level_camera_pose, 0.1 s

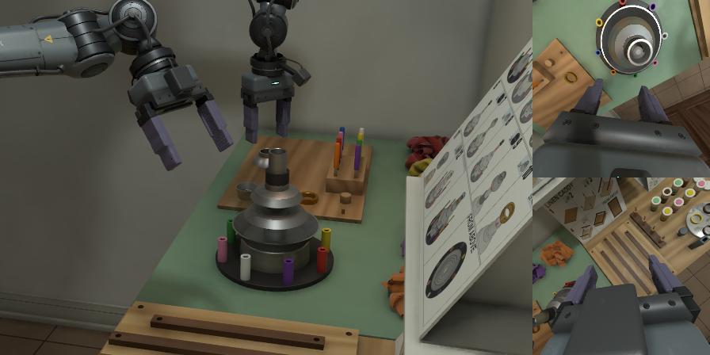R -90 364 950, 49 77 -42, -65 0 -76, 94. L 12 465 1319, 0 100 0, -83 0 -56, 63. Camera 1561, 1 39 92, 100 -2 0
R478591488549577458435500424094 L503616580500600500417500444063

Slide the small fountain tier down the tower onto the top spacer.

L500616595500600500417500443063
